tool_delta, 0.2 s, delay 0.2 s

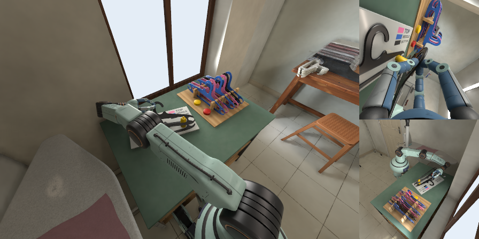R -157 533 570, 88 28 38, 30 -95 0, 1, tips 0 -10 147, 5 6 146, -7 5 145. Base. Camera 668, 0 75 66, 100 0 0

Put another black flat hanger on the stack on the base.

R493450511512507514499t500513493i487490490m513492491 B500500500
